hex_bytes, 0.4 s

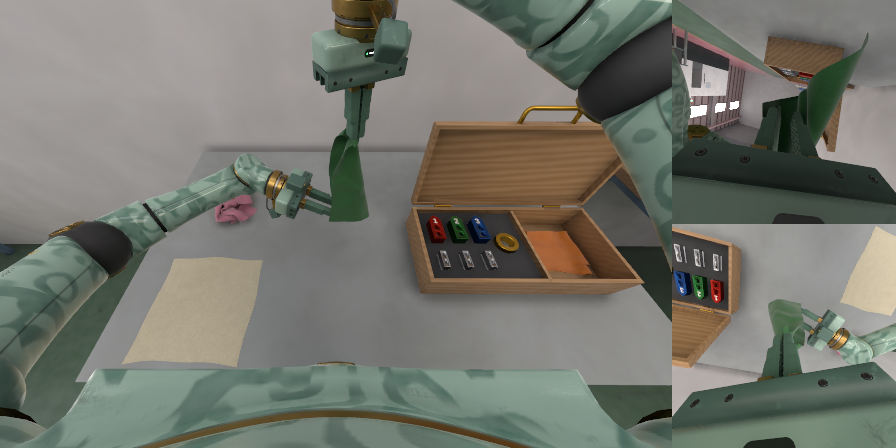R 31 200 328, 1 100 0, -90 1 -43, 2. L -7 406 338, 93 26 -26, 26 0 96, 21. Base. Head 0 54. Camera 593, 0 81 58, 100 0 0

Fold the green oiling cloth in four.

800800800800800800FFF7F57FE84C800800800CF3800800800800800
